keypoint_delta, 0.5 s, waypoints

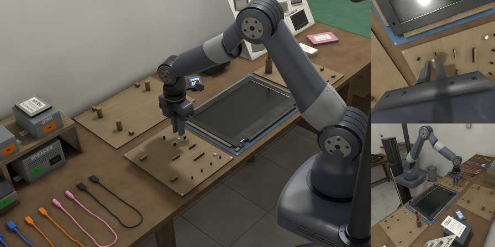R -91 971 1245, 0 100 1, 70 0 -72, 15. Camera 1816, -4 60 80, 100 7 0

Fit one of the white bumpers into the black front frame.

R499506498498499500498499500
